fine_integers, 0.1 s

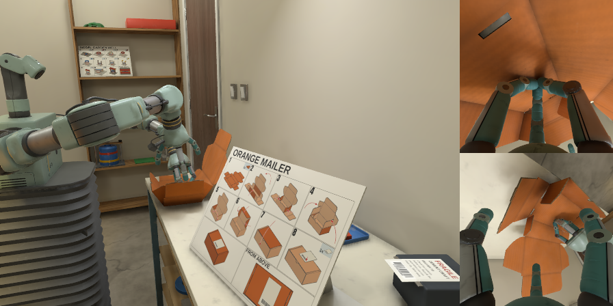R 530 -160 170, 16 34 -93, -6 94 34, 142, tips 0 -82 146, 71 41 146, -71 41 146. L 565 14 14, 14 -46 -88, 99 6 13, 0, tips 0 10 144, 5 -2 142, -7 -2 144. Base. Camera 408 -1239 451, 26 94 -23, 96 -27 -2
53047,-16022,16973,-443,29291,5159,14210,0,-8232,14612,7130,4141,14647,-7101,4072,14637,56510,1390,1449,18670,19249,-3263,0,0,987,14424,453,-220,14215,-735,-200,14401,0,0,0

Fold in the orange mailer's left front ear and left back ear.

53139,-15814,16990,-509,29321,5109,13580,0,-7276,14618,6383,3692,14646,-6353,3673,14636,55953,1331,122,18814,19468,-3508,0,0,383,14227,103,-22,13963,113,99,13947,3,17,4
